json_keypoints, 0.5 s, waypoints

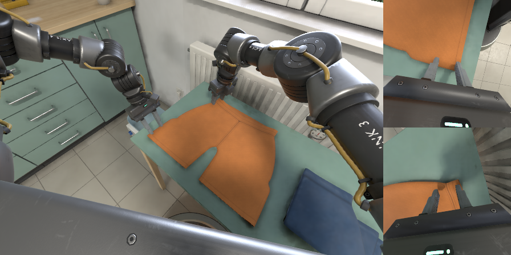R 671 3 36, 10 10 -99, 74 -68 0, 40. L 467 230 36, -21 -37 -91, -87 50 0, 39. Base. Camera 122 14 562, 57 11 -81, 19 -98 0
{"right": {"points": [658.8, -9.5, 155.0, 648.3, 23.5, 36.2, 692.7, -17.4, 36.3]}, "left": {"points": [492.1, 273.7, 145.1, 441.1, 244.4, 36.4, 492.2, 214.9, 36.4]}, "base": [0.0, 0.0, 0.000]}

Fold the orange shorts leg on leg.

{"right": {"points": [656.9, -8.1, 136.6, 646.6, 24.9, 17.8, 690.9, -15.9, 17.8]}, "left": {"points": [489.7, 271.6, 128.4, 438.6, 242.2, 19.8, 489.7, 212.7, 19.8]}}
